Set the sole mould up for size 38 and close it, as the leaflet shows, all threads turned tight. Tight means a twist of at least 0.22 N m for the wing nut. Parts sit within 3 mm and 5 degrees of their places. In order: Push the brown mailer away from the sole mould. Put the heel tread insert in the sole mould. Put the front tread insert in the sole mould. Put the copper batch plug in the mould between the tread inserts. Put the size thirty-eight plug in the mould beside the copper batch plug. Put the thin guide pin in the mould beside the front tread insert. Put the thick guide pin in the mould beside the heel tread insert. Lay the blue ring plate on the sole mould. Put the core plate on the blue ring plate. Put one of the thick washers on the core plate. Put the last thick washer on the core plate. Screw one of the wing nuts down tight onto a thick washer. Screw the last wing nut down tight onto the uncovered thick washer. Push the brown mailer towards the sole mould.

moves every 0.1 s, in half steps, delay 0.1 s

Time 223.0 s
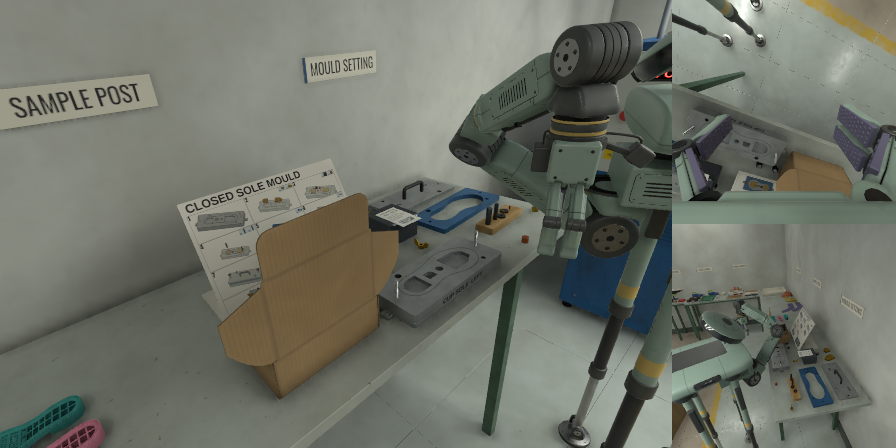C526 R575570367500600500453500412120e573552446

hold
R500494500
R500482500e500482500
R500464500e500464500
R500452500e501454498
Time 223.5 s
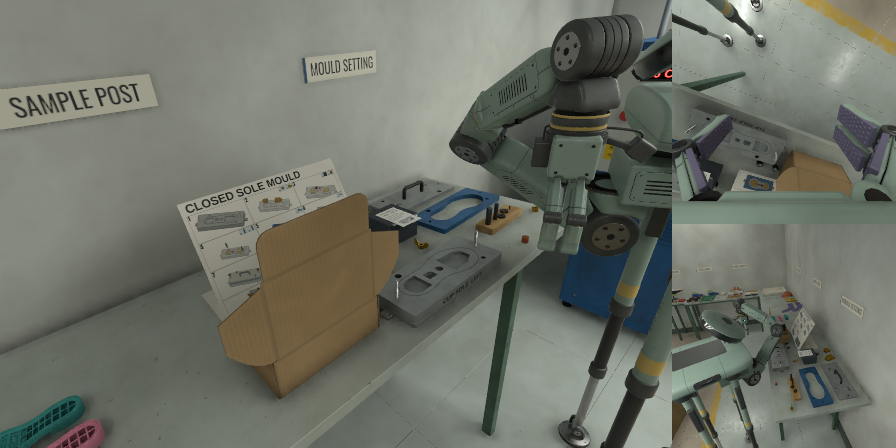C526 R575566367500600500453500412120e573549446

R500448500e502452496
R500452500e501454498
R500458500e500456500
R500464500e498460504
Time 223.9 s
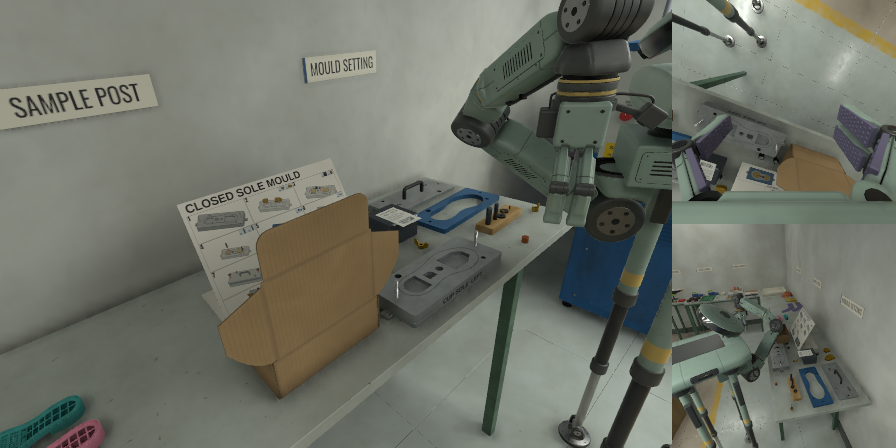C526 R575557367500600500453500412120e573541446

R500480500e497472503
hold
hold
hold
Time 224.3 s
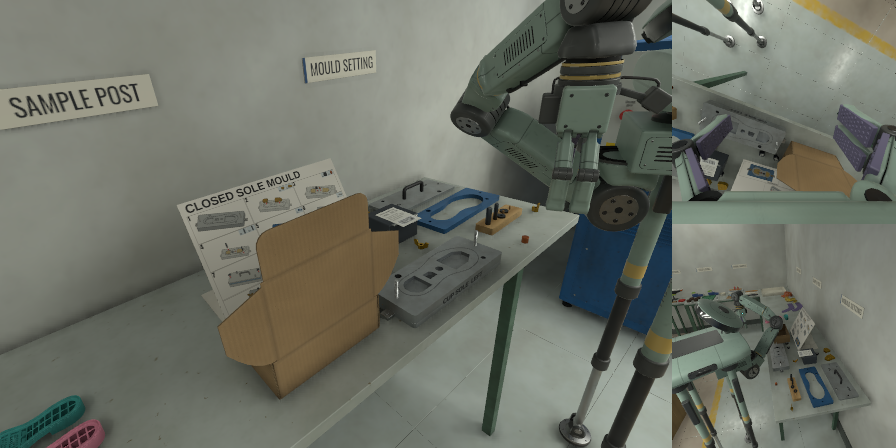C526 R575554367500600500453500412120e573536446

hold
hold
B500502498
B501507494
B501513488
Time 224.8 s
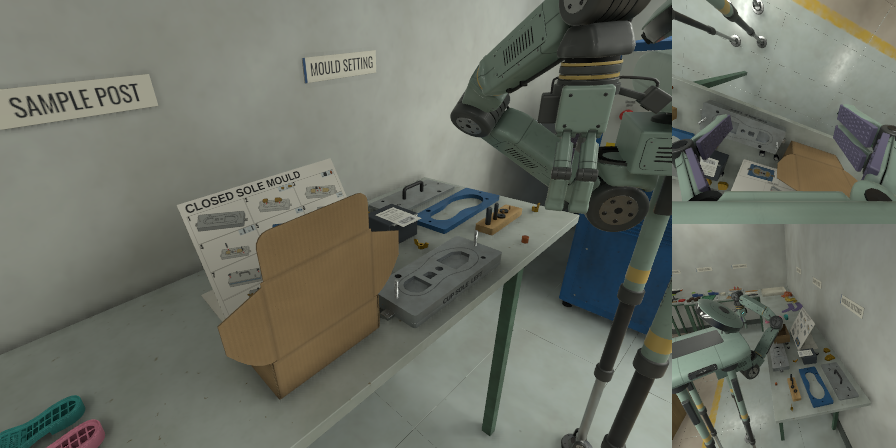C526 R574553367500600500452500412120e573536446

B502519481
B503525476
B504530471
B504534467
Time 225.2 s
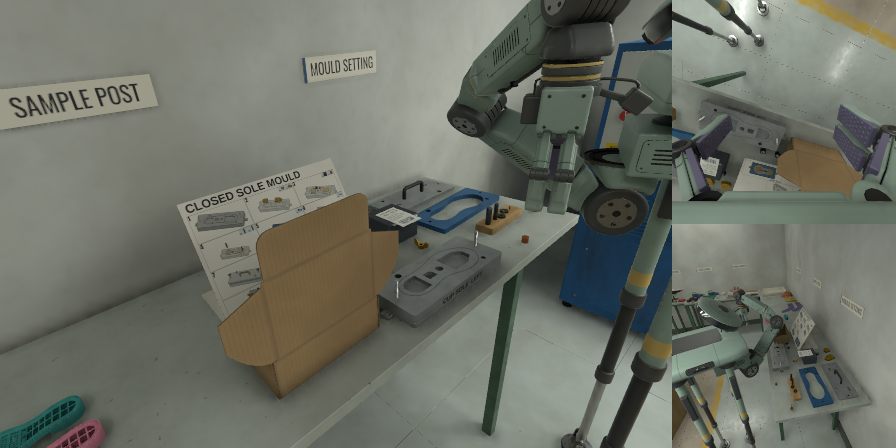C526 R568553367500600500447500415120e571536446

B505538463
B506541461
B506542459
B506543458
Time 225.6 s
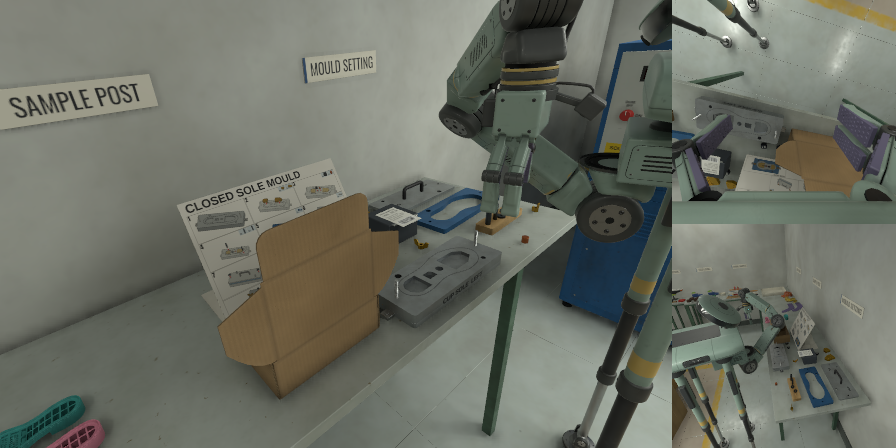C526 R554553368500600500439500421120e566536446

B506543458
B505542459
B505539462
B505537464
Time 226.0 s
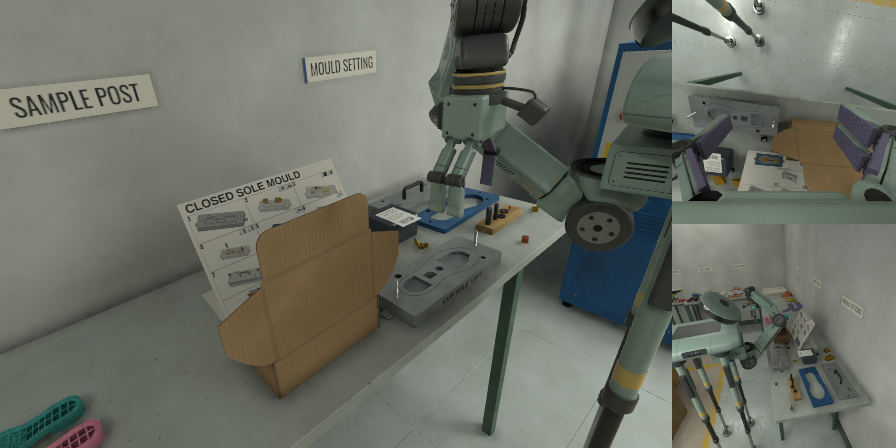C526 R540553371500600500429500429120e561536447

B505533468
B504529472
B503524476
B502518482
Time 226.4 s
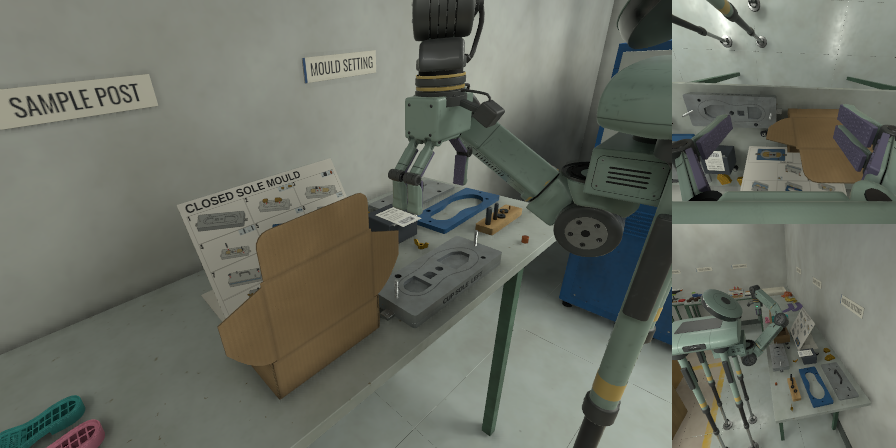C526 R530553374500600500423500436120e558536448

B501512488
B500506494
hold
hold
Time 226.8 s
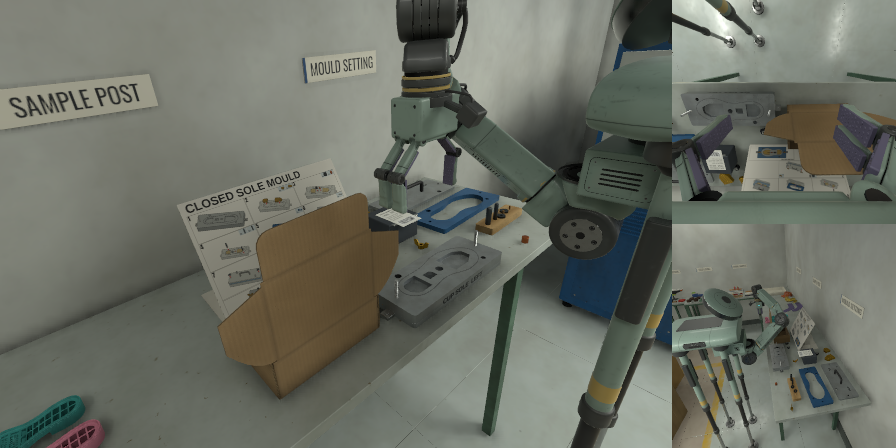C526 R526553375500600500421500438120e556536449

hold
hold
R509502515500508500460
R521502536500520500460
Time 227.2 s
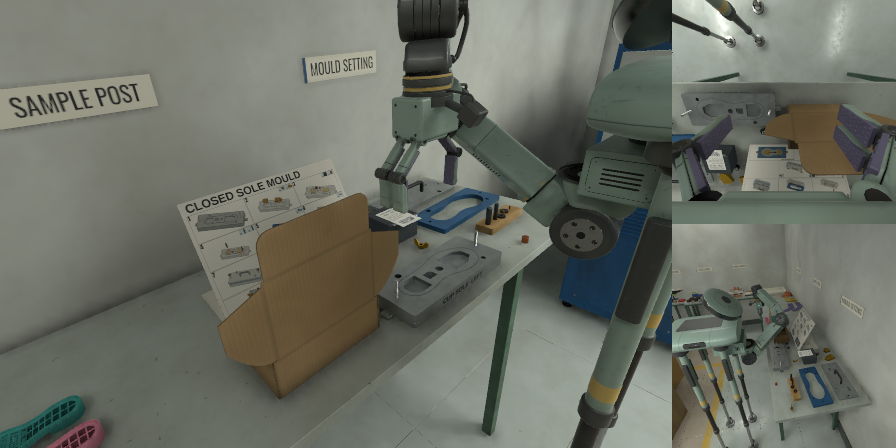C526 R527553375500600500421500438120e556536449

R531504567500536500460
R536508589500550500460
R530516606500562500460
R518522614501570498460
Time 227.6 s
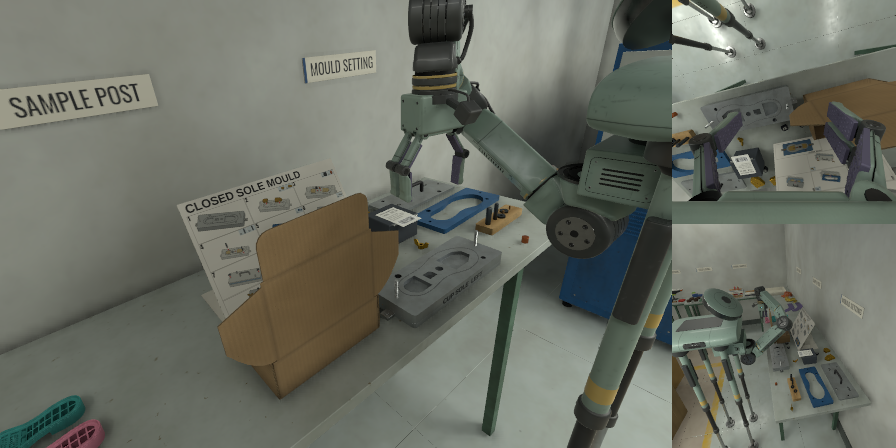C526 R533555390499600500407499463097e566536460

R488532613501574498467
R457538603501572498500
R429546588501568498500
R411552569500564500500
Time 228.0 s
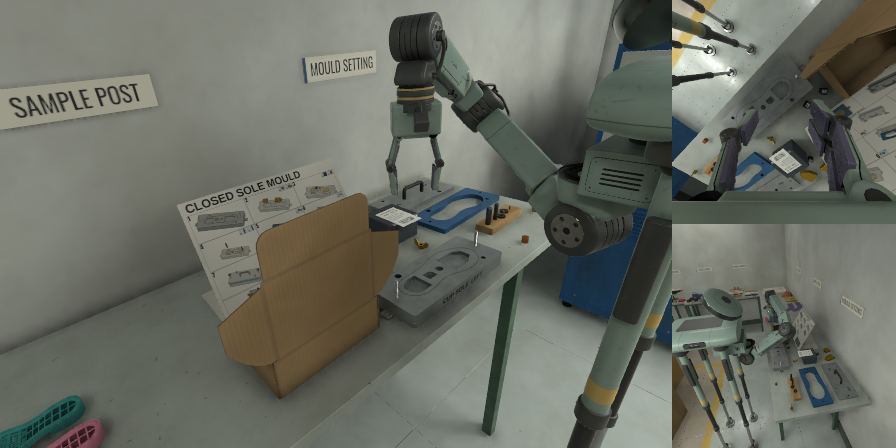C526 R526563414501600500402501520060e582540474

R405564549502566501500
R409578531502568501500e461526498
R426590499501568503500e453534498
R443600471501566503500e450542499
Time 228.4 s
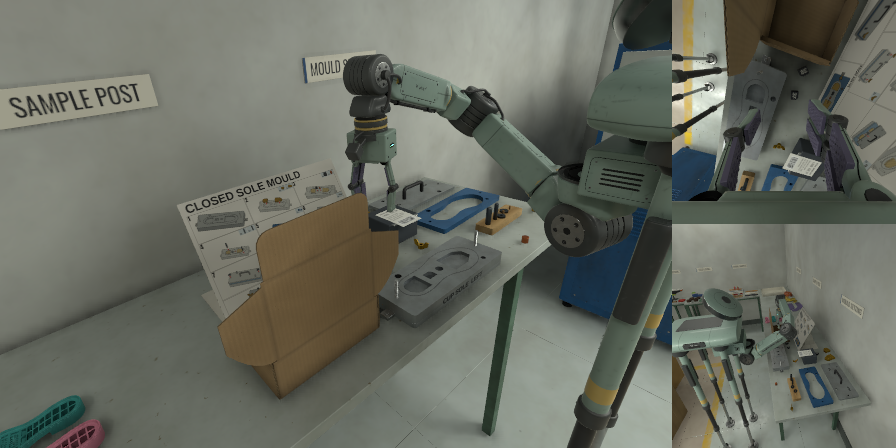C526 R509578421501600500422501563060e576544474

R460600457501558503500e451544497
R474594457501546503500e461538498
R485574471499528502500
R494548484499514502500
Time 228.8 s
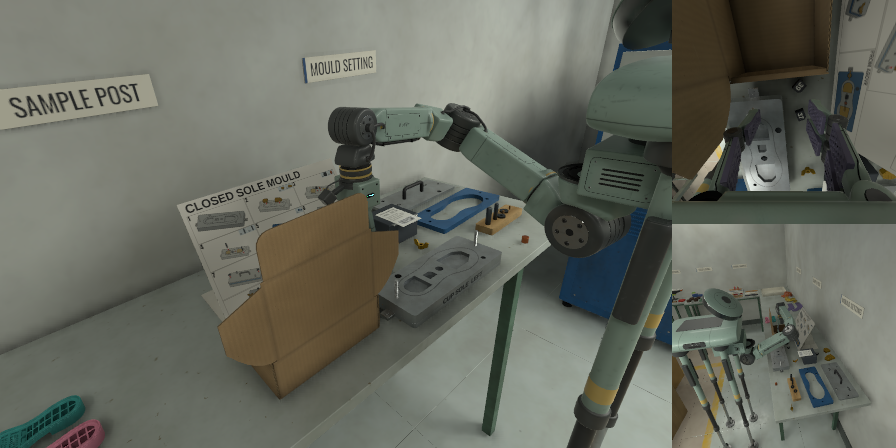C526 R503596414501600500447500585060e569550473

R497524492
R499508497
hold
hold
R500500500
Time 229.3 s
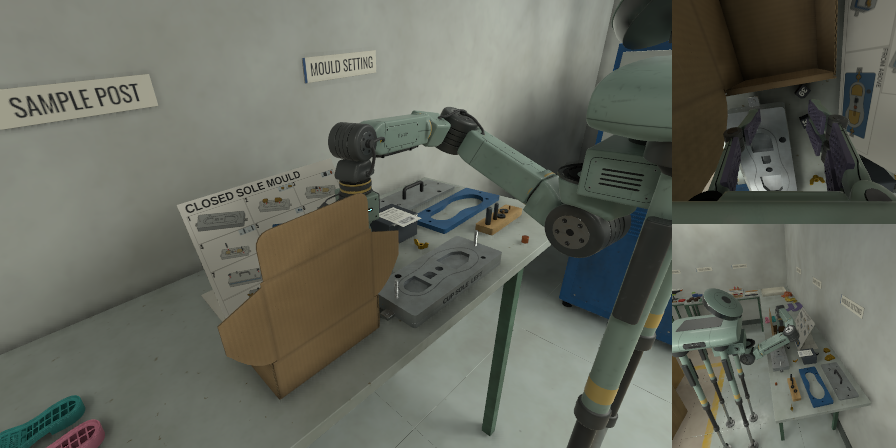C526 R502601413500600500450500587060e568552474

R500502500
R500516500
R500534500
R500554500
R498566499
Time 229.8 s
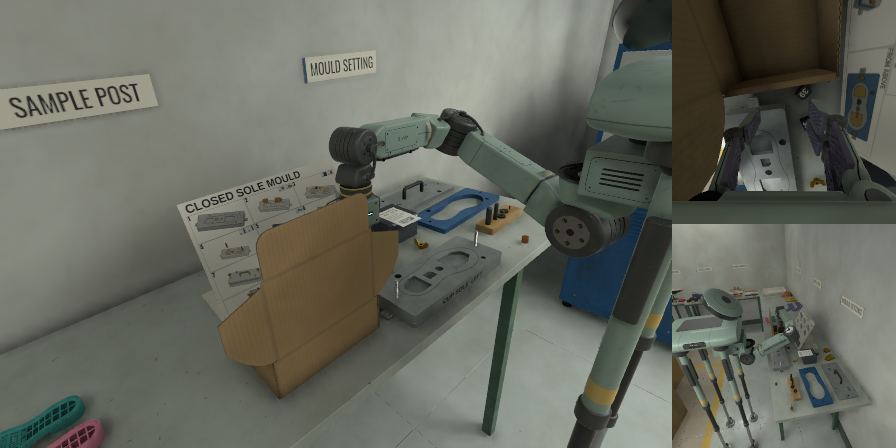C526 R502605413500600500450500586060e567555475

R493564492
R484552486
R473532477
R461510469
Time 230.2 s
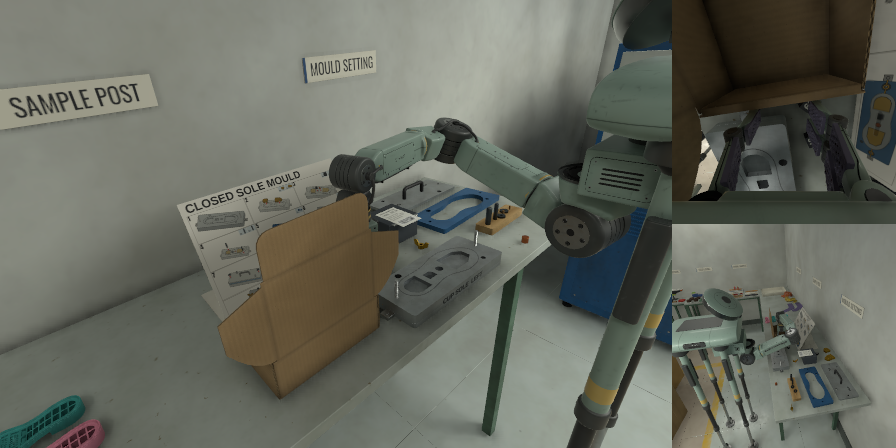C526 R501617411500600500450500586060e565559475

R457500465
R457500465
R457500465
R457500465
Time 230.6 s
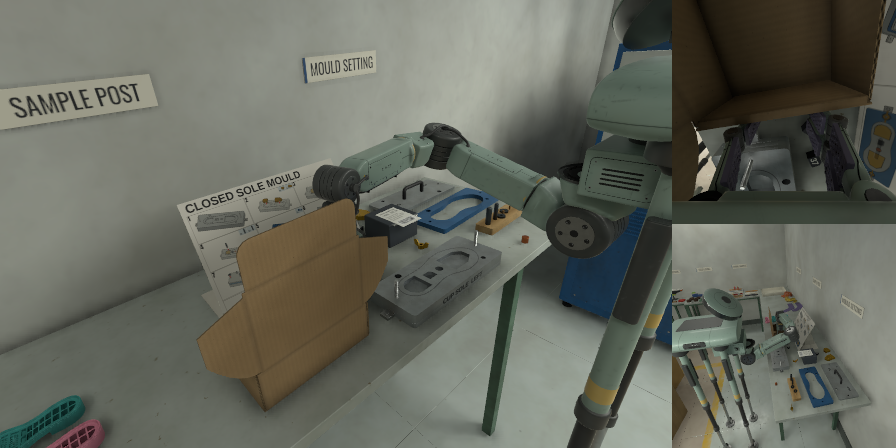C526 R492618404500600500450500586060e556560468

R459500466
R459500466
R459500466
R457500465
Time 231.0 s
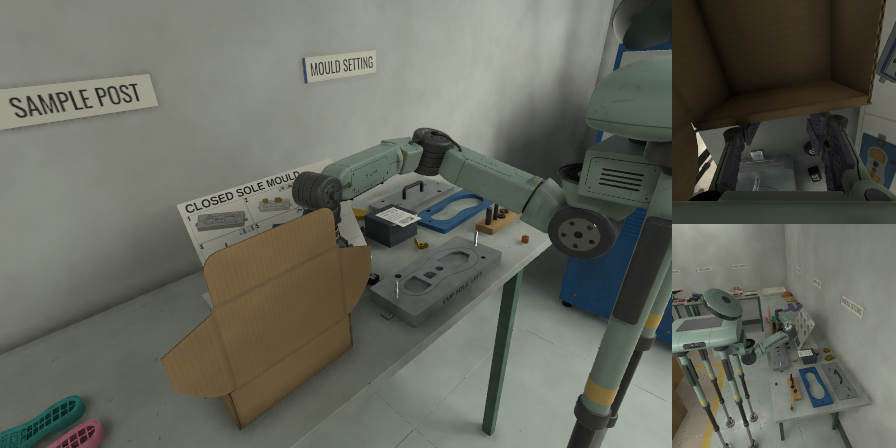C526 R483618397500600500450500586060e548561460

R463500470
R473500477
R486500487
hold
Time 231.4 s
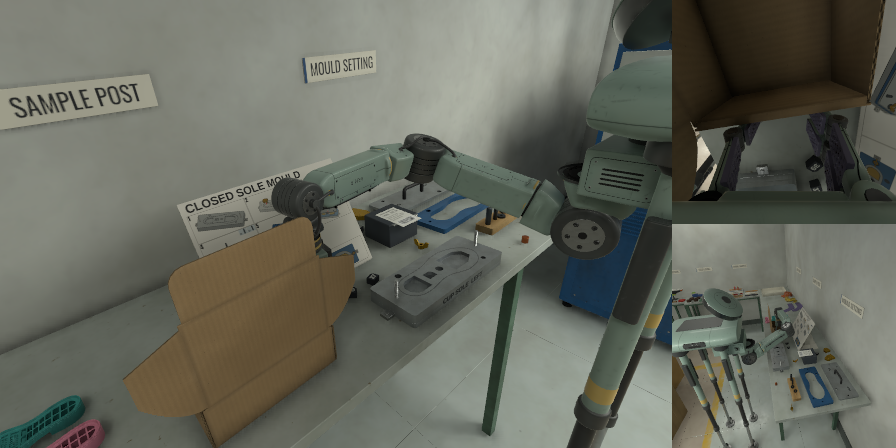C526 R475618390500600500450500586060e542562451

hold
R500498500
R500498500
R507498508
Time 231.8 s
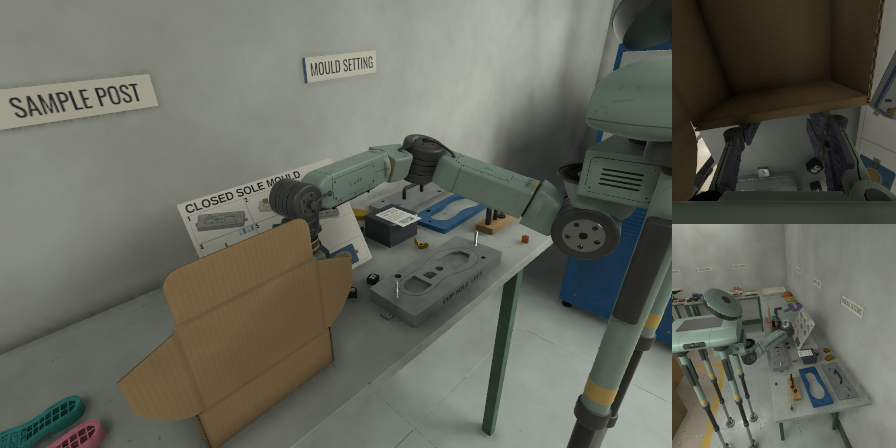C526 R475618390500600500450500586060e542562451

R516494514
R514478513
R508460506
R504446502
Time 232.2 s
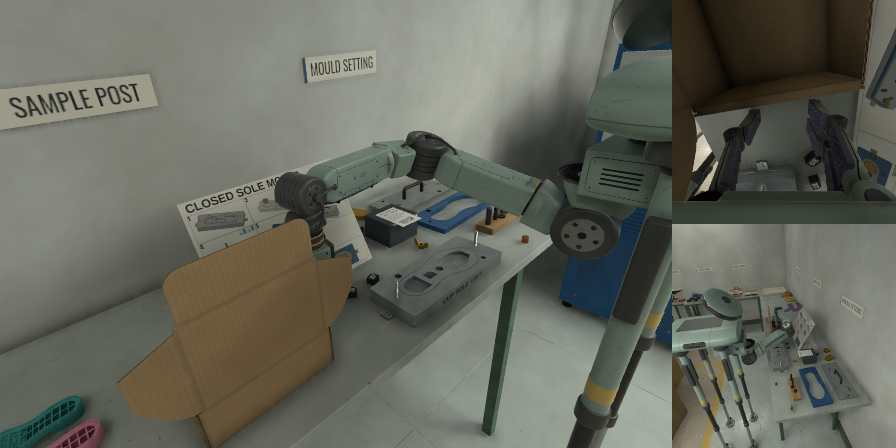C526 R478615392500600500450500586060e544561453

R502442501
R500452500
R500464500
R500472500
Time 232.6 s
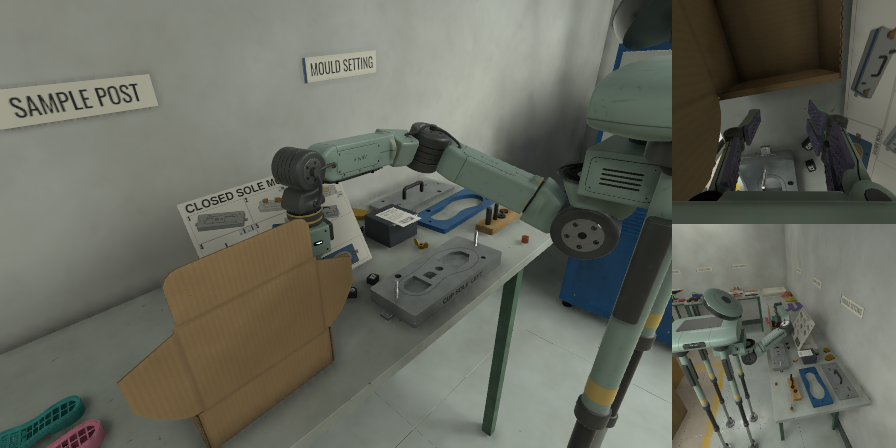C526 R478604392500600500450500586060e545555452

R501470503
R509462515
R521456532
R537462554
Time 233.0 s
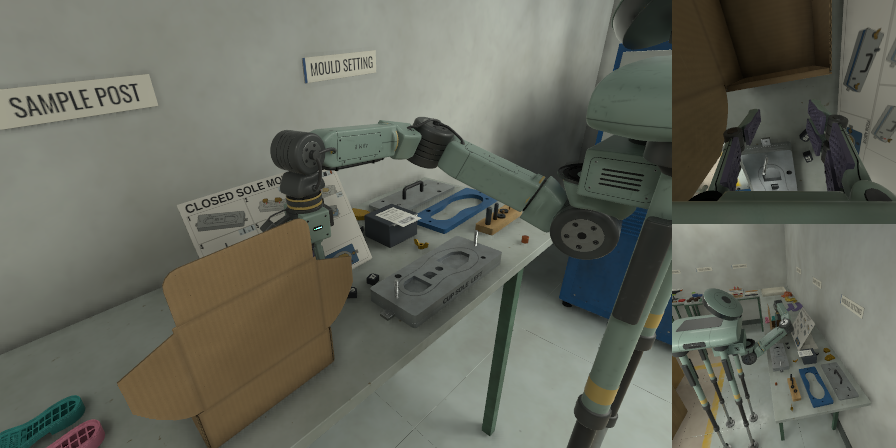C526 R480596395500600500450500586060e548552453

R550472574
R557482590
R562490599501500498506
R561494601
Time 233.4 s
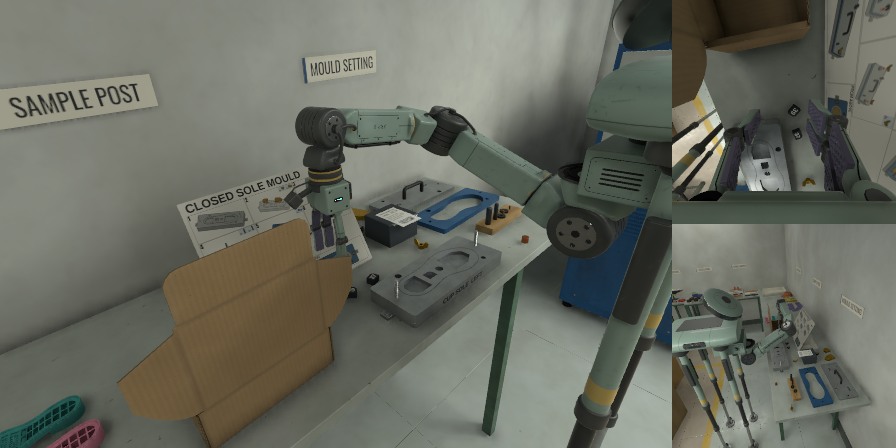C526 R489592410499600500450500587060e558550463

R562496604
R561498603
R559498606
R554498607501498498500
